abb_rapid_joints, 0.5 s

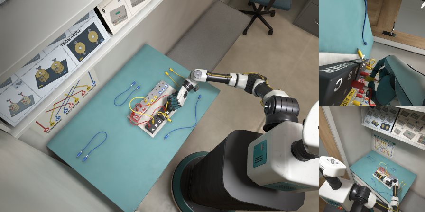R joints -5 48 96 115 -56 -149, 452 -295 76, 85 30 -44, -31 95 6, 1, tips 17 34 106, 20 56 108, 7 45 63, -10 43 56, -22 42 51. Torso joints 446. Base. Camera 442 261 1272, 4 -41 -91, -98 -20 5
MoveAbsJ [-4.8,47.5,96.0,115.2,-56.2,-148.9], vmax, fine, tool0;
g_MoveTo 1.3;
Set_thumb [16.7,34.1,106.4];
Set_index [19.7,56.3,108.3];
Set_middle [6.8,44.7,62.7];
Set_ring [-9.8,43.5,56.1];
Set_little [-22.1,41.5,51.0];
Set_torso [446.0];
Set_base [0.0,0.0,0.0];

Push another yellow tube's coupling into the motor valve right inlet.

MoveAbsJ [-2.9,46.9,94.2,115.3,-59.5,-149.9], vmax, fine, tool0;
g_MoveTo 0.0;
Set_thumb [17.6,37.2,105.4];
Set_index [18.8,52.2,106.3];
Set_middle [6.8,44.7,65.8];
Set_ring [-9.7,41.6,59.1];
Set_little [-21.0,40.5,53.1];
Set_base [0.0,0.1,0.0];
